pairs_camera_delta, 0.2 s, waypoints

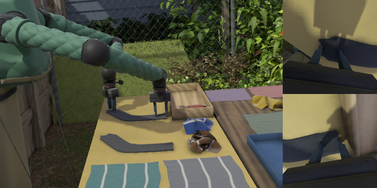R 106 106 2046, 7 96 27, 100 -6 -6, 44. L -168 79 2207, 8 96 27, 52 19 -83, 44. Base. Camera 679, -8 -96 -27

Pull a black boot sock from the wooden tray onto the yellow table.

R: position x=+1 y=+5 z=+2 rotation rx=+0.1 ry=+0.3 rz=-0.5 | L: position x=+1 y=+4 z=+1 rotation rx=-0.2 ry=-0.4 rz=-0.2
